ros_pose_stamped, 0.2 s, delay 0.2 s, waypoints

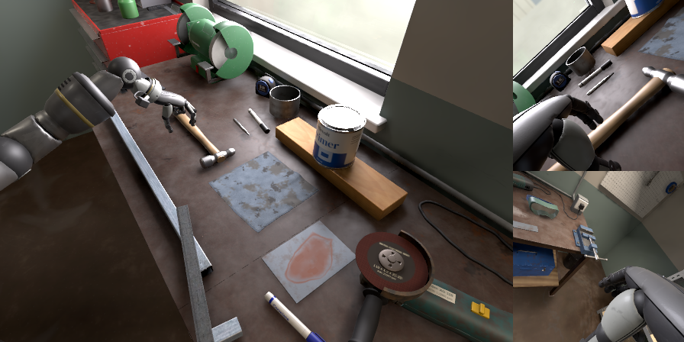R 528 -288 286, 0 0 -100, 100 0 0, 81, tips 13 -10 103, 18 89 104, 3 90 105, -11 90 102, -24 88 86. L 311 759 56, 3 -4 -100, -74 -68 0, 52, tips 13 -7 105, 20 -72 105, 5 -72 105, -8 -34 56, -18 -33 50. Camera 658 129 536, -14 70 -70, 98 18 -2
right_pose: {position: {x: 0.5284, y: -0.2877, z: 0.2857}, orientation: {x: -0.707, y: -0.707, z: 0.000, w: 0.002}}
right_gripper: {position: 0.0806}
right_thumb: {thumb_x: 0.0125, thumb_y: -0.0104, thumb_z: 0.1033}
right_index: {index_x: 0.0178, index_y: 0.0890, index_z: 0.1043}
right_middle: {middle_x: 0.0033, middle_y: 0.0896, middle_z: 0.1053}
right_ring: {ring_x: -0.0106, ring_y: 0.0899, ring_z: 0.1022}
right_little: {little_x: -0.0237, little_y: 0.0878, little_z: 0.0858}
left_pose: {position: {x: 0.3107, y: 0.7593, z: 0.0558}, orientation: {x: 0.915, y: -0.403, z: 0.023, w: 0.013}}
left_gripper: {position: 0.0520}
left_thumb: {thumb_x: 0.0127, thumb_y: -0.0072, thumb_z: 0.1046}
left_index: {index_x: 0.0197, index_y: -0.0717, index_z: 0.1053}
left_middle: {middle_x: 0.0053, middle_y: -0.0717, middle_z: 0.1052}
left_ring: {ring_x: -0.0084, ring_y: -0.0336, ring_z: 0.0559}
left_little: {little_x: -0.0182, little_y: -0.0329, little_z: 0.0502}

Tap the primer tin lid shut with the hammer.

right_pose: {position: {x: 0.5286, y: -0.2876, z: 0.2857}, orientation: {x: -0.707, y: -0.707, z: 0.001, w: 0.001}}
left_pose: {position: {x: 0.3437, y: 0.7668, z: 0.0428}, orientation: {x: 0.909, y: -0.415, z: 0.023, w: 0.012}}
left_gripper: {position: 0.0535}
left_thumb: {thumb_x: 0.0128, thumb_y: -0.0061, thumb_z: 0.1046}
left_index: {index_x: 0.0197, index_y: -0.0725, index_z: 0.1053}
left_middle: {middle_x: 0.0052, middle_y: -0.0724, middle_z: 0.1053}
left_ring: {ring_x: -0.0085, ring_y: -0.0344, ring_z: 0.0559}
left_little: {little_x: -0.0181, little_y: -0.0330, little_z: 0.0502}
